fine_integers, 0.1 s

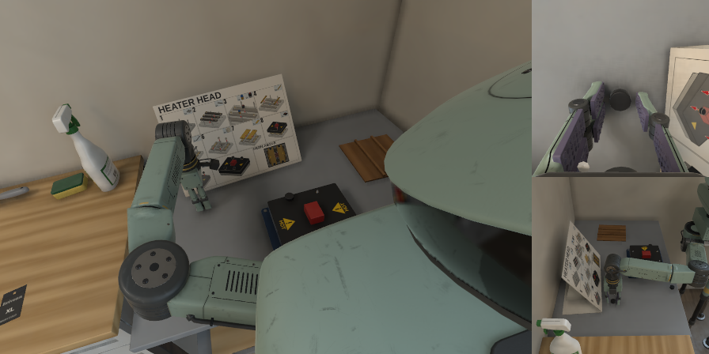R 682 303 875, 0 0 -100, 100 -1 0, 37. Base. Camera 106 176 1459, 71 -10 -69, -25 -96 -11
68153,30342,87538,-22264,-22136,5,3734,0,0,0

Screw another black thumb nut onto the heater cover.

68154,30347,87499,-22266,-22137,8,1932,2,1,0
